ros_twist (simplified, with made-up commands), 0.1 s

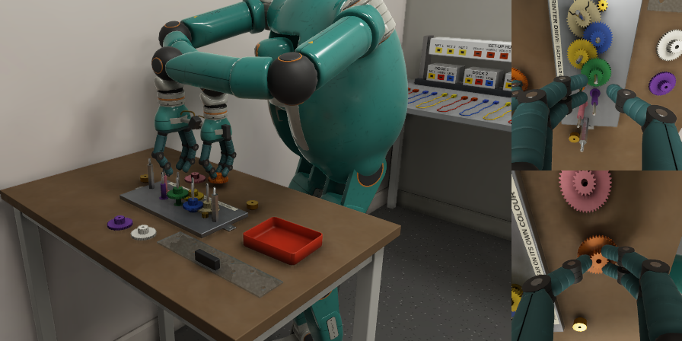R 338 57 41, -1 0 -100, -91 -41 1, 10, tips 0 -14 145, 12 13 147, -12 13 146. L 471 151 107, -1 0 -100, 91 41 0, 21, tips 0 20 146, 12 -18 146, -12 -18 146. Base. Camera 741 1223 506, -38 -86 -35, -92 40 0

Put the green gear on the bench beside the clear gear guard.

right_twist: {linear: {x: -0.001, y: 0.000, z: -0.003}, angular: {x: 0.00, y: 0.00, z: 0.00}}
right_gripper: {position: 0.000}
right_thumb: {thumb_x: 0.000, thumb_y: 0.000, thumb_z: 0.000}
right_index: {index_x: 0.000, index_y: 0.000, index_z: 0.000}
right_middle: {middle_x: 0.000, middle_y: 0.000, middle_z: 0.000}
left_twist: {linear: {x: 0.000, y: 0.000, z: 0.000}, angular: {x: 0.00, y: 0.00, z: 0.00}}
left_gripper: {position: 0.022}
left_thumb: {thumb_x: 0.000, thumb_y: 0.000, thumb_z: 0.000}
left_index: {index_x: 0.000, index_y: 0.000, index_z: 0.000}
left_middle: {middle_x: 0.000, middle_y: 0.000, middle_z: 0.000}
cmd_vel: {linear: {x: 0.000, y: 0.000}, angular: {z: 0.00}}
